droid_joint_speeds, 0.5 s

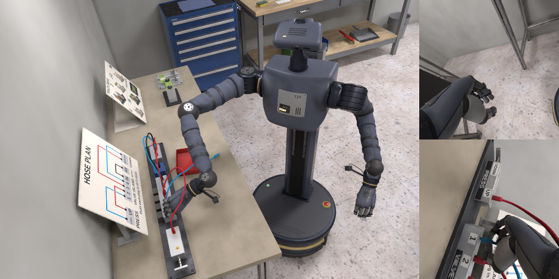R joints 89 30 -115 78 25 -80 43, 694 -321 921, 12 -86 -50, 99 13 1, 1, tips 16 35 105, 19 57 108, 7 45 62, -10 43 55, -22 42 51. L joints -51 5 27 120 44 -41 -31, 200 364 659, 0 0 -100, -100 -1 0, 15, tips 15 -32 124, 21 -62 125, 4 -62 126, -12 -63 122, -28 -65 109. Torso joints 673. Base. Camera 1201 335 1936, -61 -45 -66, -49 86 -13

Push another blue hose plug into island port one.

[-0.04, -0.01, -0.01, -0.03, -0.03, 0.02, 0.02, 1.00, 0.000, 0.013, -0.011, 0.004, -0.009, -0.012, 0.000, 0.000, 0.000, 0.000, 0.000, 0.000, 0.000, 0.000, 0.000, 0.00, 0.00, 0.00, 0.00, -0.01, -0.01, 0.01, 0.84, 0.000, 0.000, 0.000, 0.000, 0.000, 0.000, 0.000, 0.000, 0.000, 0.000, 0.000, 0.000, 0.000, 0.000, 0.000, -0.001, 0.000, 0.000, 0.000]
